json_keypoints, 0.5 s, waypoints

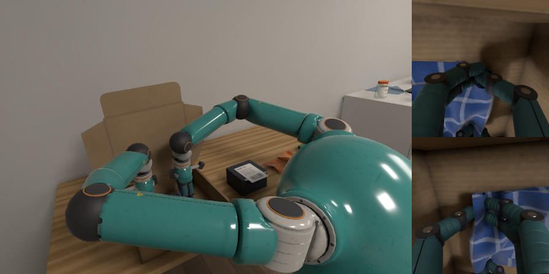R 519 48 833, 19 -9 -98, -88 43 -21, 10, tips 0 -14 144, 12 13 146, -12 12 146. L 579 167 831, 18 -10 -98, 88 -44 20, 0, tips 0 1 140, 12 -2 142, -12 -14 146. Base. Camera -6 556 1362, 57 -73 -39, -81 -58 -9
{"right": {"points": [496.6, 59.7, 950.6, 531.9, 42.0, 836.4, 505.9, 54.7, 830.2], "thumb": [0.0, -13.9, 144.3], "index": [11.5, 13.3, 146.0], "middle": [-11.5, 12.2, 146.1]}, "left": {"points": [558.1, 178.4, 948.7, 587.9, 162.4, 833.2, 570.4, 171.2, 829.2], "thumb": [0.0, 1.4, 140.2], "index": [11.5, -1.5, 142.1], "middle": [-11.5, -13.7, 145.9]}, "base": [0.0, 0.0, 0.000]}

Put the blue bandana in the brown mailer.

{"right": {"points": [501.2, 57.2, 951.8, 549.1, 33.8, 840.0, 494.9, 60.5, 828.1], "thumb": [0.0, -29.7, 145.2], "index": [11.5, 30.9, 146.5], "middle": [-11.5, 29.0, 146.5]}, "left": {"points": [562.6, 175.6, 950.2, 608.6, 151.9, 837.8, 555.6, 178.6, 826.7], "thumb": [0.0, 29.9, 145.7], "index": [11.5, -28.0, 146.1], "middle": [-11.5, -28.6, 146.7]}}
